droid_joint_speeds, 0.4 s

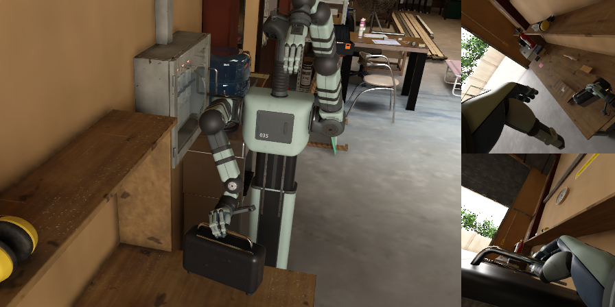R joints 106 -2 27 90 35 85 36, 663 -71 226, 88 30 -38, 47 -36 80, 0, tips 10 35 102, 17 40 104, 3 39 102, -10 36 100. L joints 158 -8 12 21 -33 -102 45, 466 61 712, 0 0 -100, -100 0 0, 81, tips 13 10 103, 18 -89 104, 3 -89 105, -11 -90 102. Torso joints 836. Camera 1818 171 1078, -88 -18 -44, -22 97 4

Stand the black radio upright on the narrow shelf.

[-0.15, 0.45, 1.30, -0.15, 0.73, 0.03, -0.69, 1.00, 0.000, 0.000, 0.000, 0.000, 0.000, 0.000, 0.000, 0.000, 0.000, 0.000, 0.000, 0.000, 0.00, 0.00, 0.00, 0.00, 0.00, 0.00, 0.00, 0.00, 0.000, 0.000, 0.000, 0.000, 0.000, 0.000, 0.000, 0.000, 0.000, 0.000, 0.000, 0.000, 0.000]
